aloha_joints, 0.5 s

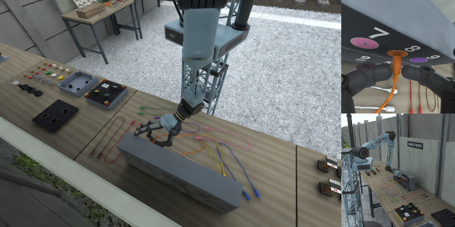R joints -39 65 2 127 51 -63 50, 591 207 159, 78 -23 -58, 25 -74 62, 12, tips 0 -21 158, 30 95 176, 0 15 161, -30 95 177. Torso joints 822. Camera 778 549 855, -43 -46 -78, -71 71 -3
[-0.672, 1.142, 0.035, 2.216, 0.886, -1.104, 0.874, 0.08, 0.000, -0.021, 0.158, 0.030, 0.095, 0.176, 0.000, 0.015, 0.161, -0.030, 0.095, 0.177, 0.822]

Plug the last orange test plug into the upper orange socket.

[-0.677, 1.147, 0.037, 2.214, 0.904, -1.106, 0.869, 0.09, 0.000, -0.020, 0.157, 0.030, 0.122, 0.159, 0.000, 0.017, 0.160, -0.030, 0.122, 0.159, 0.822]
